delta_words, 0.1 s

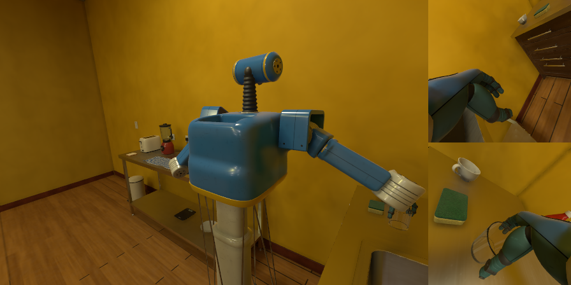R 843 589 848, 0 100 0, 99 0 17, 92, tips 15 -9 124, 21 99 125, 4 97 125. L 185 578 1291, 15 99 7, -90 17 -39, 40, tips 15 -19 125, 21 -74 125, 4 -74 126. Base. Camera 656, -1 22 98, 100 6 0

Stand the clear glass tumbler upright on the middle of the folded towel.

R right 0 close 2t500500500i500500500m500495500 L right 0 open 1t500501500i500499500m500500500 B500500500
